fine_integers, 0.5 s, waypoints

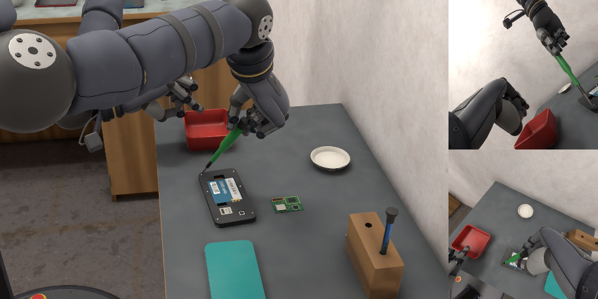R 477 -79 1005, -49 21 -85, 87 22 -45, 3, tips 16 35 124, 15 61 125, 7 45 62, -10 43 56, -22 42 51. L 394 51 963, 78 31 -54, -55 -5 -83, 0, tips 21 -44 80, 18 -46 124, 6 -43 74, -10 -40 66, -22 -39 59. Base. Camera 509 -868 1489, -6 83 -56, 100 7 -1
47720,-7919,100537,-16736,-19833,2250,262,1550,3504,12425,1548,6055,12531,674,4478,6234,-1035,4331,5595,-2232,4160,5056,39424,5100,96304,-17169,13742,-5994,0,2079,-4432,8008,1760,-4649,12410,614,-4327,7446,-987,-4037,6630,-2231,-3897,5930,0,0,0

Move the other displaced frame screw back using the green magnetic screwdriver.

47712,-7627,100524,-16726,-19836,2256,0,1675,4513,12119,1718,4964,12173,670,4485,6233,-1064,4269,5579,-2179,4159,5095,39412,5102,96307,-17165,13745,-5985,0,2076,-4448,8009,1739,-4758,12489,615,-4326,7438,-985,-4037,6621,-2231,-3902,5927,22,-7,-2
